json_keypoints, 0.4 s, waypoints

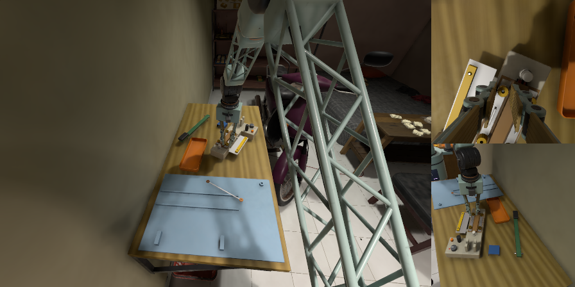R 814 213 95, 0 0 -100, 18 98 0, 26. Camera 63 217 760, 73 6 -68, 9 -100 0
{"arm": {"points": [813.1, 212.5, 214.5, 809.3, 190.0, 94.5, 817.7, 235.4, 94.6]}}

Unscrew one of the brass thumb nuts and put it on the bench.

{"arm": {"points": [813.1, 212.5, 214.3, 803.6, 191.8, 94.2, 823.5, 233.4, 94.3]}}
